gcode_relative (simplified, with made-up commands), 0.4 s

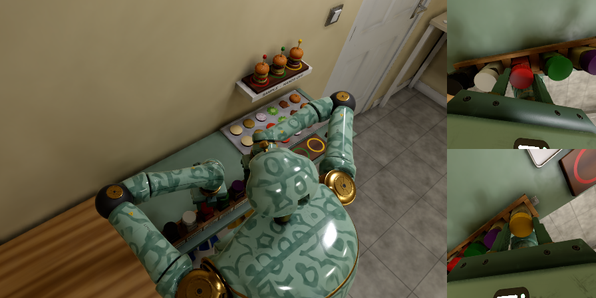R 336 -219 106, 3 -2 -100, -40 -92 0, 45. L 338 -1 104, 4 -1 -100, -40 -92 -1, 45. Base. Camera -86 384 1144, 44 -44 -78, -62 -78 9

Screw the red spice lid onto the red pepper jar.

T1 G91 G1 X1.6 Y-0.6 Z-4.2 A0.9 B1.6 C-28.9 S36.0
T2 G91 G1 X1.5 Y-0.5 Z-4.8 A0.8 B1.9 C-27.4 S36.8
